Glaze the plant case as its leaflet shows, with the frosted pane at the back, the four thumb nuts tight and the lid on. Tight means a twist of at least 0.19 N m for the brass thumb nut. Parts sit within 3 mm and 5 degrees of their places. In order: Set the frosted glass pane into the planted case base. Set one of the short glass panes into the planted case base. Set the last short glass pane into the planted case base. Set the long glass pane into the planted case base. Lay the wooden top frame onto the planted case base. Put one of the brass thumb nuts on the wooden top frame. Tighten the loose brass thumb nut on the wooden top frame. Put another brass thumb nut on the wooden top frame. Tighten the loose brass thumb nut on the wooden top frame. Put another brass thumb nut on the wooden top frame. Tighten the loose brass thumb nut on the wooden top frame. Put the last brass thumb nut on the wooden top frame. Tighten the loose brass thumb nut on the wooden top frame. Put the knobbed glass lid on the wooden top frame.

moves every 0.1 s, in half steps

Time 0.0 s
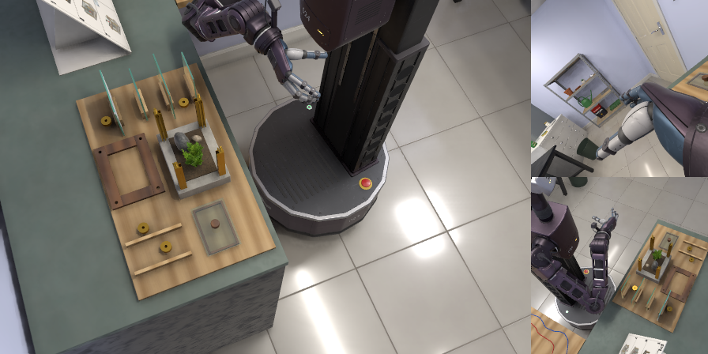C565 R535740419596520481480507402081t513490603i518589604m503590605r489590602l476588586e469780488

R502500499
E490501
E465503
E435506
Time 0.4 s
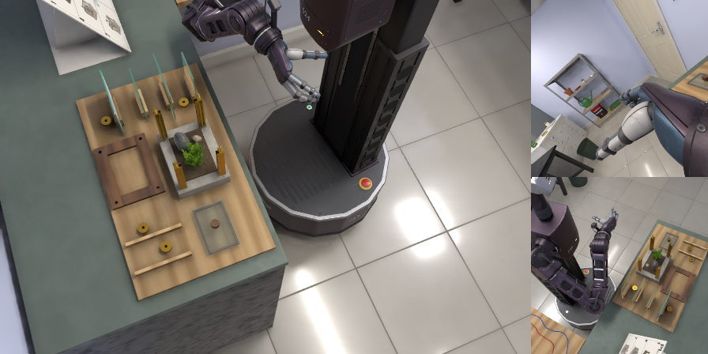C565 R535740419596520481480507402081t513490603i518589604m503590605r489590602l476588586e469780488

E414509
E414509
E437506
hold
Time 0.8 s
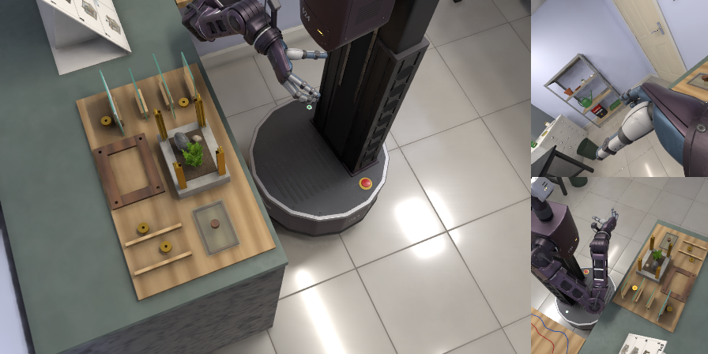C565 R535740419596520481480507402081t513490603i518589604m503590605r489590602l476588586e469780488

R503500499
hold
hold
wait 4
R504498500504498497500
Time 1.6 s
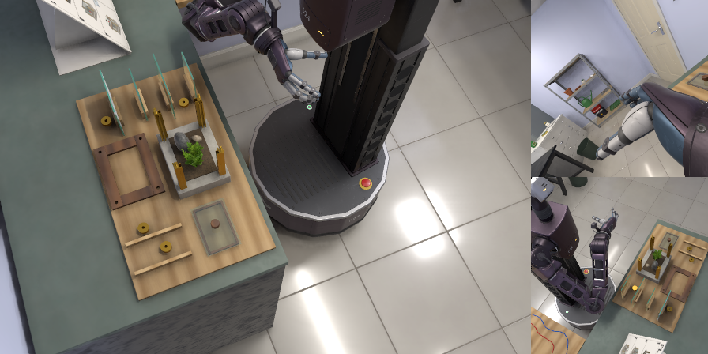C565 R535740419596520481480507402081t513490603i518589604m503590605r489590602l476588586e469780488

R506496501509496491500e494492499
R508492502513492482500e490488502
R509490504518490475500e487484505
R508486506525488470500e483480503
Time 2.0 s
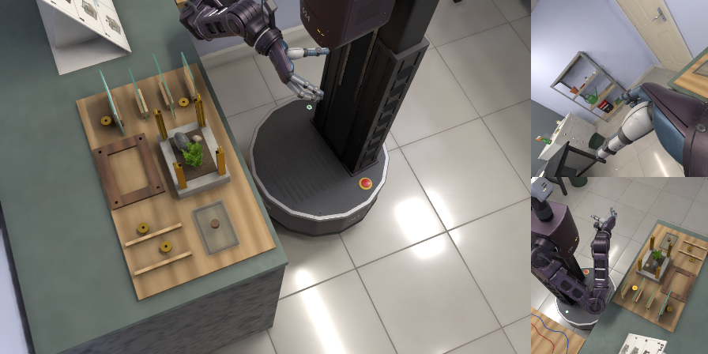C565 R537739420599510488486518403081t513490603i518589604m503590605r489590602l476588586e468777488

R506480505532488464500e480474504
R504474502538486456500e479470503
R499468497545488451500e476466504
R490464493553490443500e474462508
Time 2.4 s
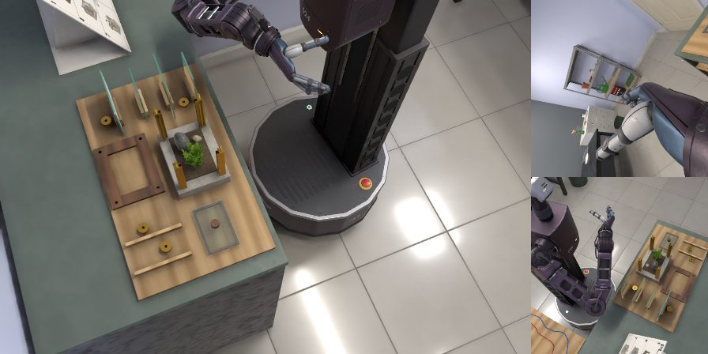C565 R537732421598482495504545411081t513490603i518589604m503590605r489590602l476588586e463771488

R480458486559492437500e473458510
R467454476566494431500e473454510
R452452462571498425500e473450511
R437454450574504422500e473446516
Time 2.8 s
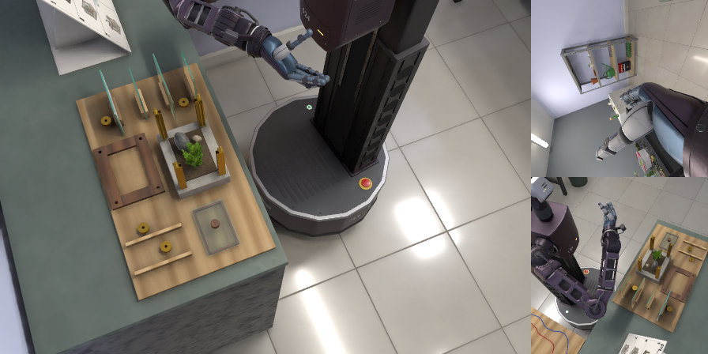C565 R531723417583447485532569435081t513490603i518589604m503590605r489590602l476588586e458762490

R422456441580510416500e477446516
R404462432582514411500e478444518
R388472429581520403500e479440521
R370482428578526400500e479440526
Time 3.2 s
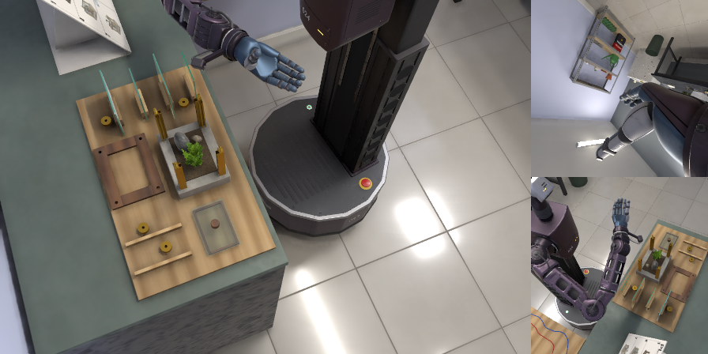C565 R508713401532430436576559473081t513490603i518589604m503590605r489590602l476588586e453750494

R355492433576530396500e483434523
R344504446571536392500
R336514462566542388500
R336522482558546386500
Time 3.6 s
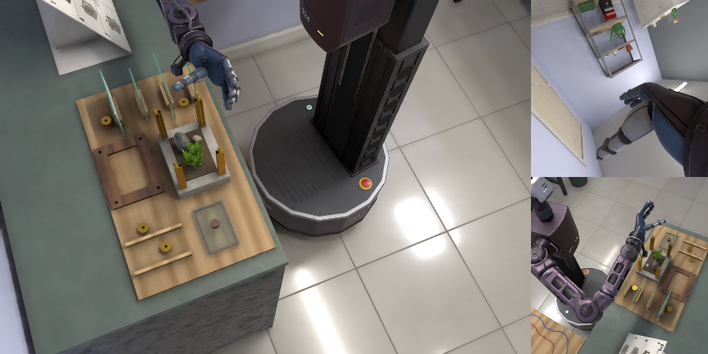C565 R474715388470472409595503468081t513490603i518589604m503590605r489590602l476588586e450737499

R340528502550550384500
R350530522542554387500
R365528538532556389500e502448529
R379526554525558390500
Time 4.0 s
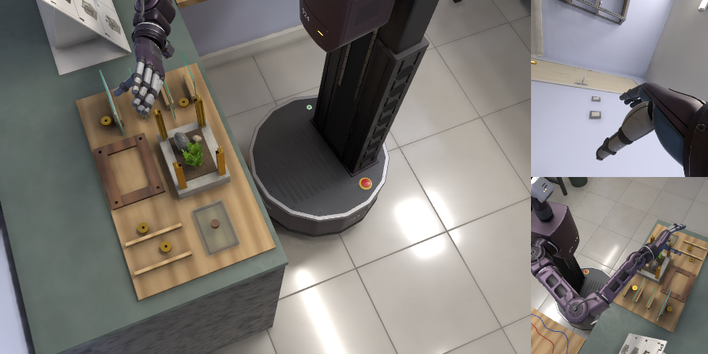C565 R440723393442538428555452431081t513490603i518589604m503590605r489590602l476588586e450725506

R399526563518556396500e505456531
R416520571514556400500e507454532
R435512571509554407500e508462530
R451506570506550412500e509466528
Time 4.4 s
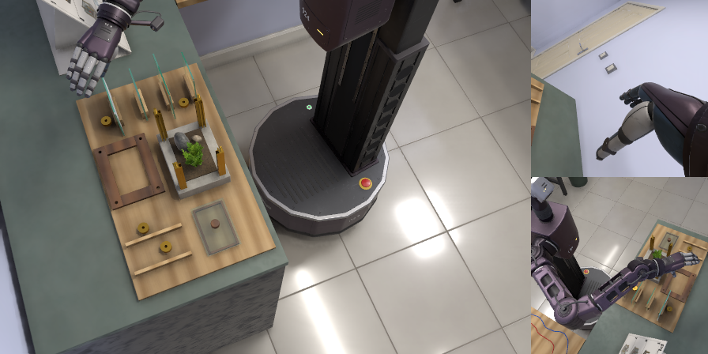C565 R422729408463580454484445418081t513490603i518589604m503590605r489590602l476588586e451716512

R465502565502546421500e510466527
R479496559499542431500e510468525
R486492553499538437500e510476525
R493490548498534444500e508478519
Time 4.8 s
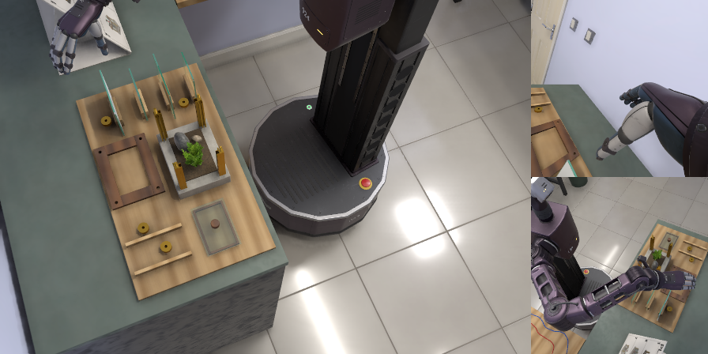C565 R417729421496591460436467431081t513490603i518589604m503590605r489590602l476588586e453710518

R497490539498528453500e508482517
R502490529498522462500e507486514
R503490521498516472500e506490512
R504492515498510481500e505492509
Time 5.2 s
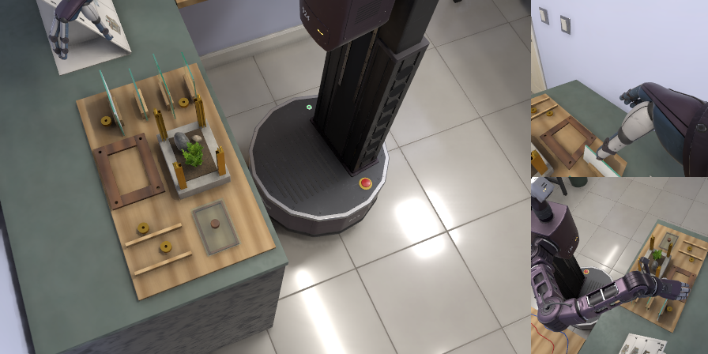C565 R417727427516589457418487444081t513490603i518589604m503590605r489590602l476588586e454707521

R503496508498506490500
R504498502500502496500
hold
hold
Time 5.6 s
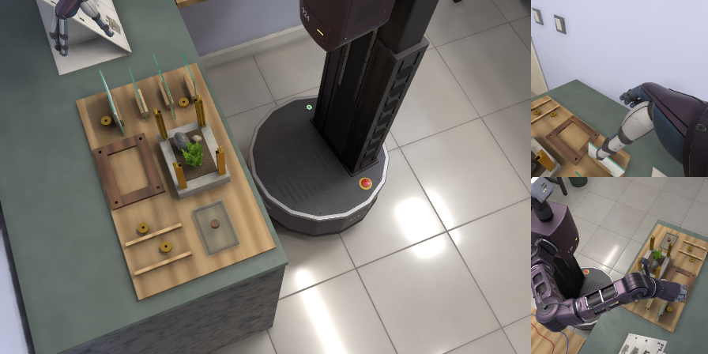C565 R417727429519588456416491446081t513490603i518589604m503590605r489590602l476588586e454707521

R503498499
hold
hold
R505498498
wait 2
R504504500t500501500i500499500m500499500r500499500l500499500
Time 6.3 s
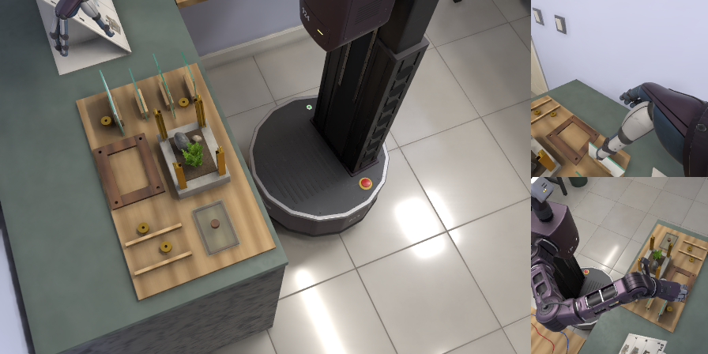C565 R417727428519588456416491446081t513490603i518589604m503590605r489590602l476588586e454707521

R503536499t500512501i500488501m500488500r500488500l500491504
R501574498t500511501i500486501
R500600500t500514500i500487500m500488500r500489500l500493504
R500612500t500512500i500489500m500488500r500488500l501486503e490544511
